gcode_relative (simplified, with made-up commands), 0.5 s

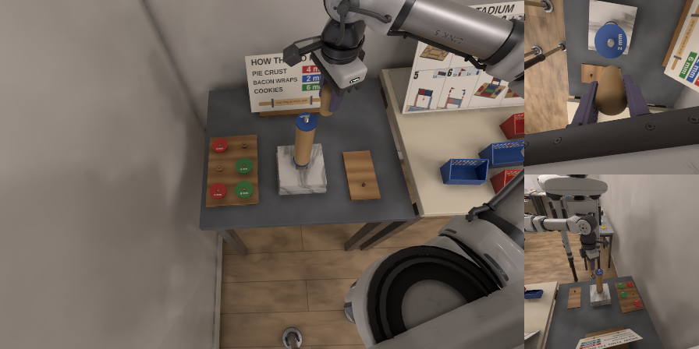R 628 -106 352, 0 -1 -100, 100 3 0, 33. Camera 306 130 809, 42 -8 -90, -35 -93 -8

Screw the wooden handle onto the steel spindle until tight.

G91 G1 X2.4 Y9.5 Z3.6 A0.1 B0.0 C2.5 S27.9
